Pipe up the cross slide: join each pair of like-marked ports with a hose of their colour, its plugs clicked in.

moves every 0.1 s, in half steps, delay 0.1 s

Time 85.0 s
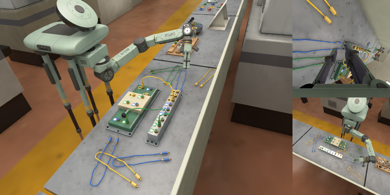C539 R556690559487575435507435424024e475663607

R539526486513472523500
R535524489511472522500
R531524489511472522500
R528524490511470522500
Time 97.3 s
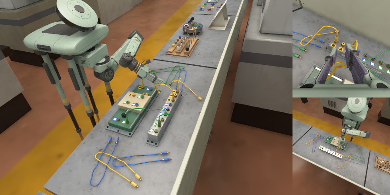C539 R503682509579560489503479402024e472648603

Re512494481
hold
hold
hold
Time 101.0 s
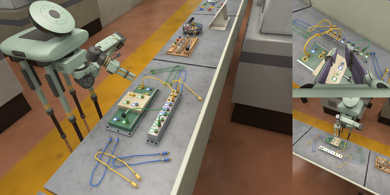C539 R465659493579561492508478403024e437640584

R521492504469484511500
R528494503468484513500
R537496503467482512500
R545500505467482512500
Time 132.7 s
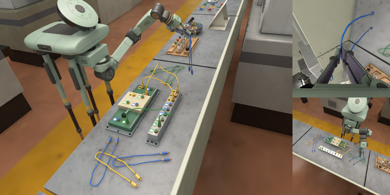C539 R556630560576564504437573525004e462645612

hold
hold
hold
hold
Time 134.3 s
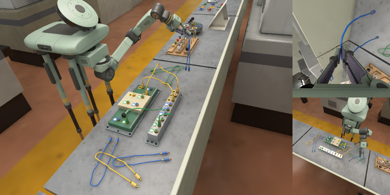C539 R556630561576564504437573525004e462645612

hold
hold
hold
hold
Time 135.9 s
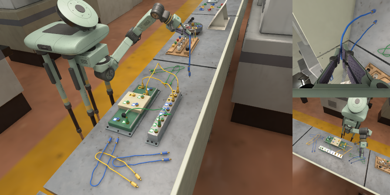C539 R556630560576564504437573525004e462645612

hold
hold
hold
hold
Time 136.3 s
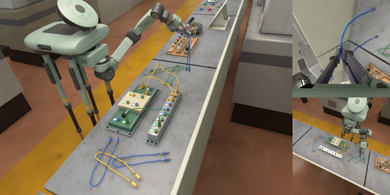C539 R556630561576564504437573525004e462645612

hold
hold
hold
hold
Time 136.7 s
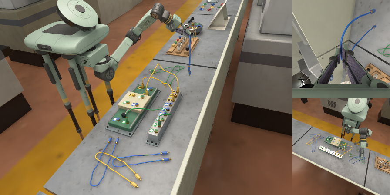C539 R556630560576564504437573525004e462645612

hold
R502490474496500500500
R506482445491502500500
R510484420487504500500
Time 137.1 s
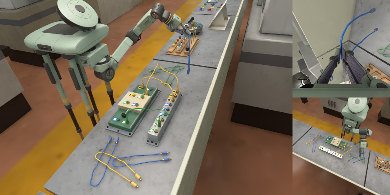C539 R556629559576564503437574524004e463644611

R514494404483506498500e541498456
R514502395482506500500e559518447
R514508390482506500500e562524442
R517514389483506502500
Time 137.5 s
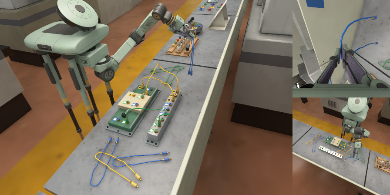C539 R559627539576565494437576518004e472644601

R517518394483506502500
R518530401484504501500
R520548414487502504500
R522574453496502516500
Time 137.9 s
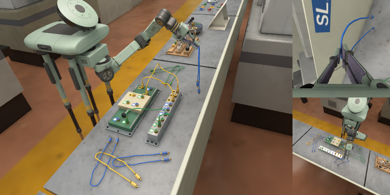C539 R563633514574564482436576510004e483648587

R523594494504500527500
R521602529510498532500
R519598550512498533500
R516592560513498532500
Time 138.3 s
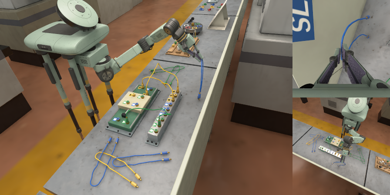C539 R568652514560578486423562513004e487653585

R516588565513498532500
R517586567512498529500
R518584570510498528500
R517582572508498529500
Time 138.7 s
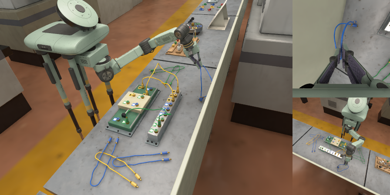C539 R571672528542591494411542516004e488659586

R517580572508500529500
R515580571506500528500
R516580569506500528500
R517582572504500527500
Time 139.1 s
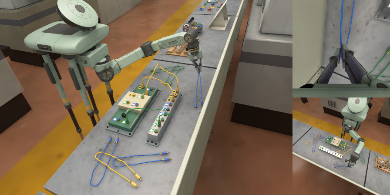C539 R574687541524597497404524517004e489663586

R519582568502500526500
R517582563501500523500
R513580557501500519500
R508570545
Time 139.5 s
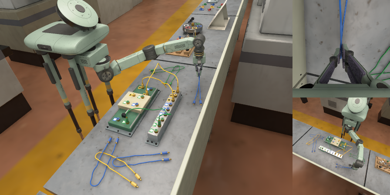C539 R578707557502600499402502518004e493670580

R507556531
R504544518
R503534508500500500538
R500520504
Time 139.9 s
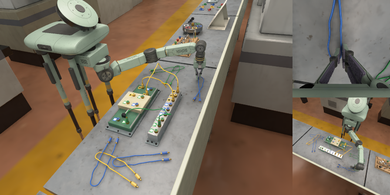C539 R580717563500600499402500518004e493675582

R501502503
R500494500
R500492500
R500488500
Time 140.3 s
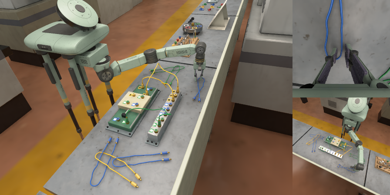C539 R580719564500600499402500518031e493676582

R500478500
R500460500
R500442500
R500434500
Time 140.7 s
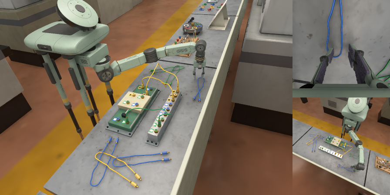C539 R580713564500600499402500518042e493671580

R499440497
R501462498
R500488500
hold
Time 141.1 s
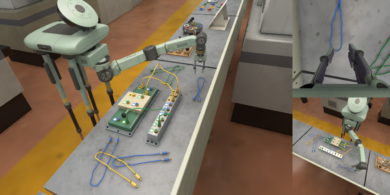C539 R580703563500600499402500518042e494666576

hold
hold
hold
R500480500500496500482
R499460497498490499500
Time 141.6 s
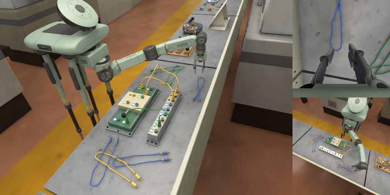C539 R580703564500600499402500518042e494666576

R498452495494478499500
R497458496491468500500
R497464496490464502500
R497466494490462502500
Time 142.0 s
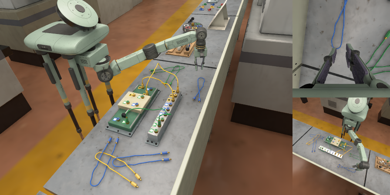C539 R579693563501600495400501500025e493660571

R495466488489462503500
R495468488489462503500
R494470486489462503500
R494474486489464503500
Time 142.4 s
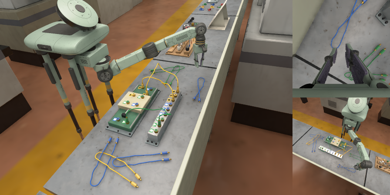C539 R578687561501599488403498475024e493657569

R495474484488464505500
R494476481488464505500
R492476476490464506500
R492480476489464508500
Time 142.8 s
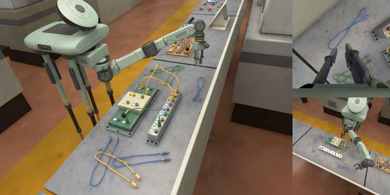C539 R577681557502598480414492450024e492655569

R492482471489464508500
R492484471489464508500
R492486469488464510500
R491488466487464511500
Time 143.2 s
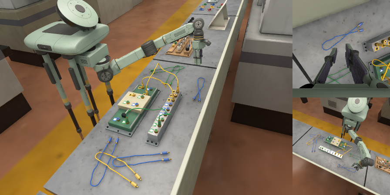C539 R575677551503596472433481428024e491655573

R490490463487466511500
R491492461487466511500
R491494461487466511500
R490496459487464511500e500524522
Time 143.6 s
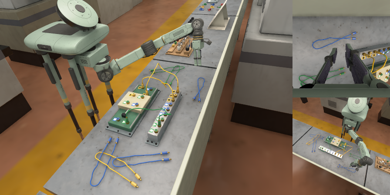C539 R573675544503594465452471417024e491657576

R490498459486464513500
R490502459488466514500
R490504459487466516500
R490506459487466516500
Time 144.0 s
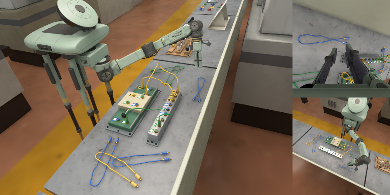C539 R571674535504591458479460411024e491661580

R491510461487468516500
R492512460487468516500
R493514462486468518500
R492516464486468518500
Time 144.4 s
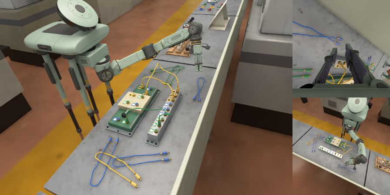C539 R569677525505587450509450414024e491667583

R492520467488468519500
R492524467488468519500
R493528469487470520500
R494530472485470519500
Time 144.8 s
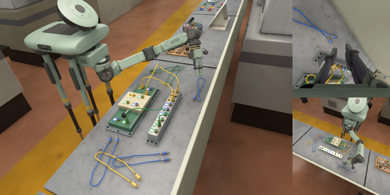C539 R568680519506583445533446422024e491672585

R496532473486470522500
R496534478486470522500
R497534480486470522500
R498536483486472522500
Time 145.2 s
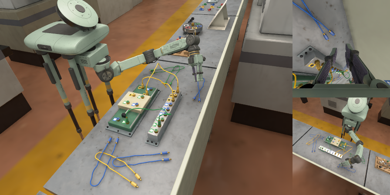C539 R566688513506578437560447440024e491681589

R498538483486472522500
R498536486488474523500
R501536489487474525500
R501536489487474525500e495540504
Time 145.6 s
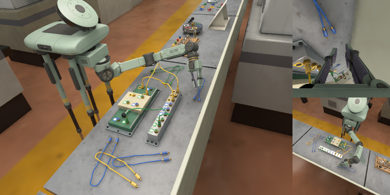C539 R566696509507572431579454459024e490689592

R502538492487474525500
R502536492488476523500
R503540495492484516500
R505540496496492507500
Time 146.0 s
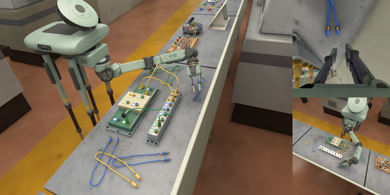C539 R566703507508568427591465477024e488695593

R504528497
hold
hold
hold
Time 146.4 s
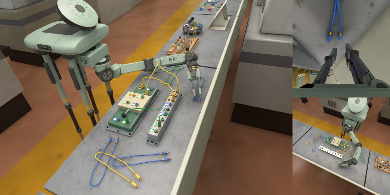C539 R567709507508567426593468481024e488699593

hold
Re500478509
Re495450522
Re494438524
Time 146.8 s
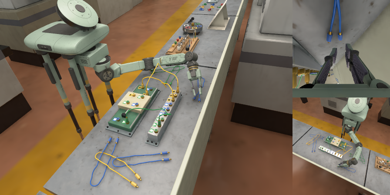C539 R567709507508567426593468481024e488697593

R500500500499500502500e493438519
hold
hold
Re491424509
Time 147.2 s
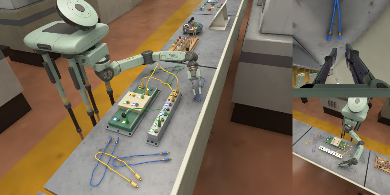C539 R567709507508567426593468481024e486686597

Re492412507
hold
R500500500
hold
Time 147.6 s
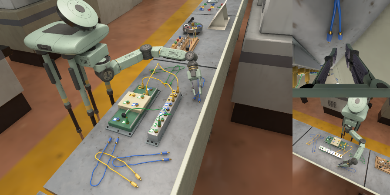C539 R567709507508567426593468481024e485675598

hold
R506522501
R512544502501502498500
R512540499
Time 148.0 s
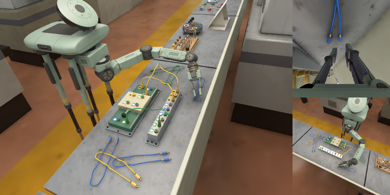C539 R568713507507567426593468480024e486677598

R505524498
R503514499
R502514501
R503514499
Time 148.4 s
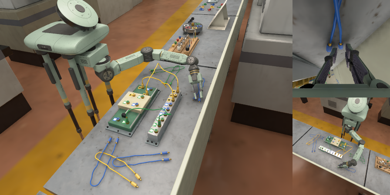C539 R569717507507567426592468480024e487679597

R502510501
R502504501
hold
R500502500500498500476
hold
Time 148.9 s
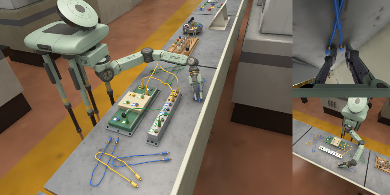C539 R570718507507567426592468480024e487680597

R500502500500500500500
hold
hold
hold
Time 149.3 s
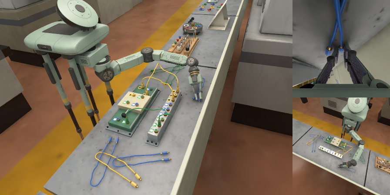C539 R570719507508567426593468481015e487680597

hold
hold
hold
hold
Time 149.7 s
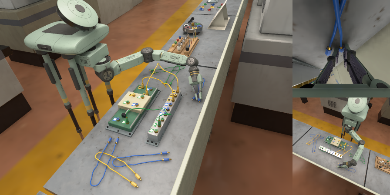C539 R570719507508567426593468481013e487680597

R500474500
R498448499501502498500
R493434496505508487500
R488434494506514476500
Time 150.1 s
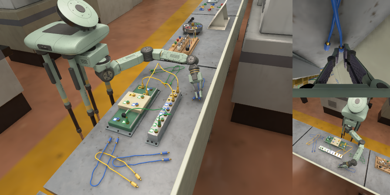C539 R569713507508567426592467480013e486677597

R486436493509516471500
R482442491510518467500
R478446486510520467500
R474450484512520468500
